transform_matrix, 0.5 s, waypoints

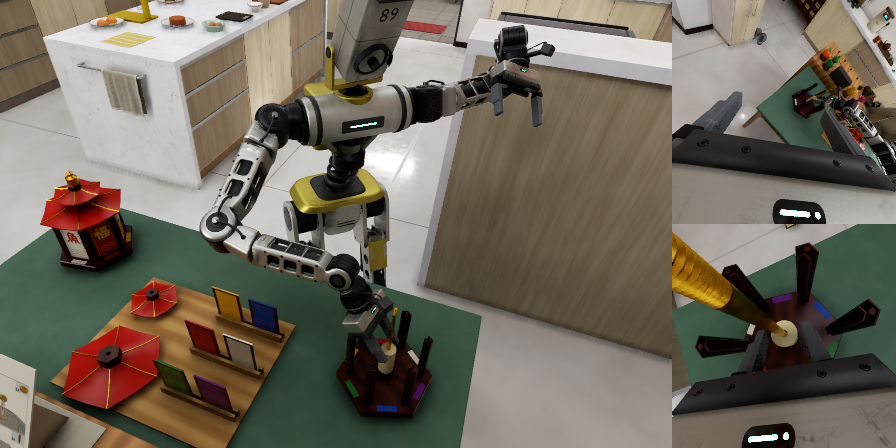R 555 -123 124, 47 35 -81, 60 -80 0, 47. L 304 311 496, 74 -32 -59, -15 -94 32, 110. Base. Camera 1049 -472 953, -71 31 -63, 37 93 3
right matrix: 0.649 0.597 0.471 0.555 0.482 -0.802 0.353 -0.123 0.589 -0.003 -0.808 0.124; gripper: 0.047
left matrix: 0.652 -0.152 0.743 0.304 0.146 -0.936 -0.320 0.311 0.744 0.318 -0.588 0.496; gripper: 0.110
base: 0.000 0.000 0.000

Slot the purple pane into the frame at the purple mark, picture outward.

right matrix: 0.642 0.607 0.469 0.527 0.489 -0.795 0.360 -0.156 0.591 -0.001 -0.807 0.186
left matrix: 0.652 -0.153 0.743 0.304 0.146 -0.936 -0.320 0.311 0.744 0.317 -0.588 0.496
